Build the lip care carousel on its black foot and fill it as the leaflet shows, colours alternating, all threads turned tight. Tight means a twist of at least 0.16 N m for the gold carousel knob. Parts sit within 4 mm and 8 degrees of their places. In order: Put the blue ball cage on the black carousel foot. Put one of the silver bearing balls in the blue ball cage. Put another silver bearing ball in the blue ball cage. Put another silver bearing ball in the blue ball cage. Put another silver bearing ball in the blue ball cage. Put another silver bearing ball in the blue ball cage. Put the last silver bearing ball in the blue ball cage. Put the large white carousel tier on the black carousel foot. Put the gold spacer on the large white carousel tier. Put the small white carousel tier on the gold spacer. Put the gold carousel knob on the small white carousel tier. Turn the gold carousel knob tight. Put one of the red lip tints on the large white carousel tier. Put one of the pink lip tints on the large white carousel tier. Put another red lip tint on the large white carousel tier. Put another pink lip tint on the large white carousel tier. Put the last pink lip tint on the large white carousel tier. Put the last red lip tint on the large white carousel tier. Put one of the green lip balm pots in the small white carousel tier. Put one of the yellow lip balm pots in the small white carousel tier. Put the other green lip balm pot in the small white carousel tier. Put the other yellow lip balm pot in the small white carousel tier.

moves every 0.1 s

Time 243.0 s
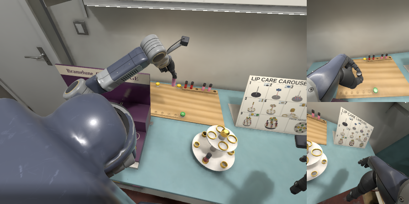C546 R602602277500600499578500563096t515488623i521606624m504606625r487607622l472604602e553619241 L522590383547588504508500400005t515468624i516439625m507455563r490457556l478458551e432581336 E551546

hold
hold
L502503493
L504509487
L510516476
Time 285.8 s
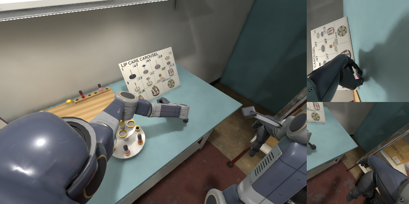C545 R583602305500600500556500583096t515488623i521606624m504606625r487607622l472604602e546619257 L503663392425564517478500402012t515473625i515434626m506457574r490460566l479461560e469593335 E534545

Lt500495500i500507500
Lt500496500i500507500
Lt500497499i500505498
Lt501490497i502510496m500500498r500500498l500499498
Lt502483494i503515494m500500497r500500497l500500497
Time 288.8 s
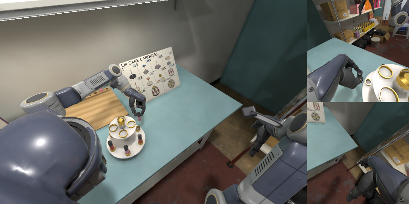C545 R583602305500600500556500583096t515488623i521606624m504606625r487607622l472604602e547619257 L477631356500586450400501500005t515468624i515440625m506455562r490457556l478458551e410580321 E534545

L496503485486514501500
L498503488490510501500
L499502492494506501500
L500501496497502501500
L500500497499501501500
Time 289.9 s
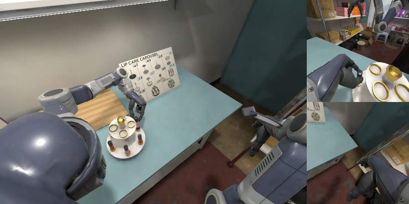C545 R583602305500600500556500583096t515488623i521606624m504606625r487607622l472604602e547619257 L475633350489577437401500517005t515468624i515440625m506455562r490457556l478458551e416581326 E534545

L501504498501500500500
L501510497502500500500
L501512497
L500511498
L500510499
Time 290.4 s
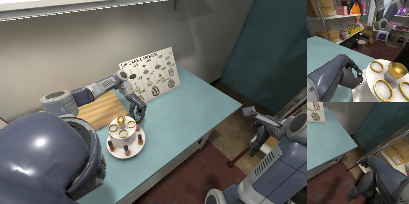C545 R583602305500600500556500583096t515488623i521606624m504606625r487607622l472604602e547619257 L476638350489578438401500517005t515468624i515440625m506455562r490457556l478458551e417584325 E534545

L500508499
L501504499
L500501499
hold
hold
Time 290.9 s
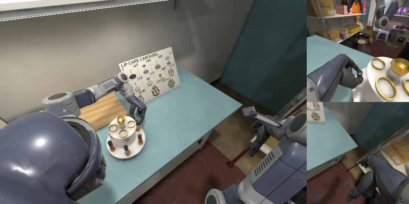C545 R583602305500600500556500583096t515488623i521606624m504606625r487607622l472604602e547619257 L476640350489578438401500517005t515468624i515440625m506455562r490457556l478458551e418585325 E534545

hold
Lt501486496i502513496
Lt501495499i501504499
Lt500501500i500499500
L501498498t500502500i500498500
L501492498t500503500i499497500e499494502
L500486500500499500500t500504500i499496500e497491501
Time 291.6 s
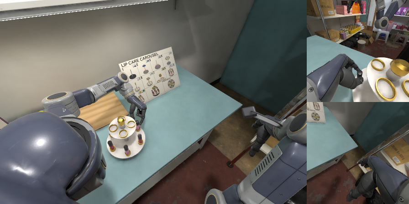C545 R583602305500600500556500583096t515488623i521606624m504606625r487607622l472604602e547619257 L476639350489578438401500517009t515470625i515437626m506455562r490457556l478458551e417584325 E534545

L500485503500497500500t500506500i499494500m500501505r500502504l500501504
L499487506500494500500t500504500r500501504l500501503
L495489513501488500500i500497500m500501508r500502507l501502506
L490491520501482500500l500500503
L483492525500477500500m500499504r500500504l500500503e488497491
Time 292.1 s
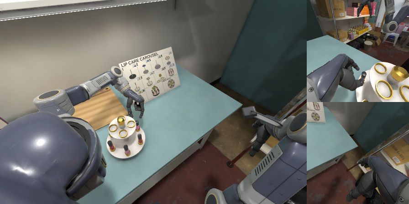C545 R583602305500600500556500583096t515488623i521606624m504606625r487607622l472604602e547618258 L474633356501578438400500499017t515475625i515430626m506457570r490459562l478460556e413581323 E534545

L477494527500475500500m500500502r500500502l500500502e486497488
L473496528501473500500m500500502r500500502e484499485
L471497528501472500500m500500502e484501483
L468498527501473500500m500500502r500500502l501500501e485500482
L467499526501473500500
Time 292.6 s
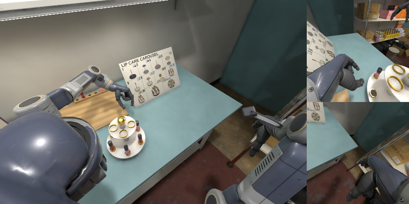C545 R583602305500600500556500583096t515488623i521606624m504606625r487607622l472604602e547619257 L460631373531578446413500450017t515476625i515430626m506457573r490459565l478460558e405581315 E534545

L467499526501472501500
L466499526501472501500l500501501
L466499526501473501500e490499485
L467500525501472500500e490498486
L468500525501472500500
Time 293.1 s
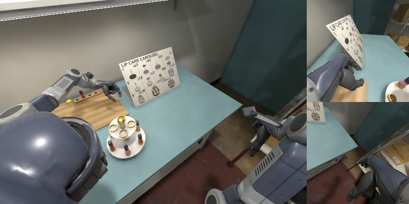C545 R583602305500600500556500583096t515488623i521606624m504606625r487607622l472604602e547619257 L442631389554579471451500413017t515476625i515430626m506457574r490459566l479461560e399581306 E534545

L468499525500473501500
L468499525500473501500
L468499526501472501500e495496493
L469500525501472501500e495492496
L469499525500472501500
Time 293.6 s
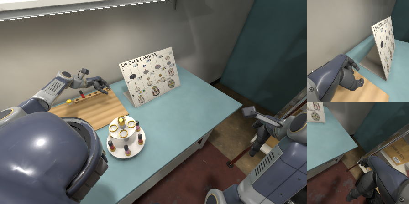C545 R583602305500600500556500583096t515488623i521606624m504606625r487607622l472604602e547619257 L426631404560580498497500400017t515476625i515430626m506457574r490459566l479461560e396580302 E534545

L470499526500472501500
L470499526501472501500
L470499526500472501500
L471500525499472501500e508473522
L473499525500474501500
